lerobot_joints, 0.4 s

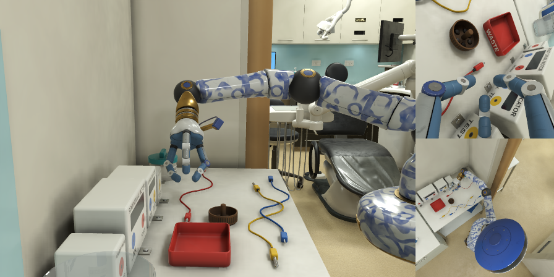R joints 23 71 64 50 -11 81 -31, 639 166 989, -18 71 -68, 75 55 37, 31, tips 0 -24 146, 21 12 146, -20 12 146. Torso joints 526. Base. Camera 384 1070 1269, 21 -96 -20, -98 -22 0
{"j1.pos": 23.1, "j2.pos": 71.3, "j3.pos": 63.6, "j4.pos": 50.1, "j5.pos": -11.2, "j6.pos": 80.7, "j7.pos": -30.8, "grip.pos": 22, "thumb_x.pos": 0.0, "thumb_y.pos": -24.0, "thumb_z.pos": 146.2, "index_x.pos": 20.5, "index_y.pos": 11.5, "index_z.pos": 146.4, "middle_x.pos": -20.5, "middle_y.pos": 11.5, "middle_z.pos": 146.4, "t1.pos": 526.5, "forward.pos": 0.0, "left.pos": 0.0, "turn_left.pos": 0.0}

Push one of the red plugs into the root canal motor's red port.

{"j1.pos": 23.2, "j2.pos": 71.9, "j3.pos": 62.6, "j4.pos": 59.2, "j5.pos": -11.2, "j6.pos": 70.5, "j7.pos": -29.2, "grip.pos": 20, "thumb_x.pos": 0.0, "thumb_y.pos": -22.0, "thumb_z.pos": 146.2, "index_x.pos": 17.5, "index_y.pos": 10.5, "index_z.pos": 145.4, "middle_x.pos": -17.5, "middle_y.pos": 10.5, "middle_z.pos": 145.4, "t1.pos": 526.5, "forward.pos": -0.1, "left.pos": -0.1, "turn_left.pos": 0.0}
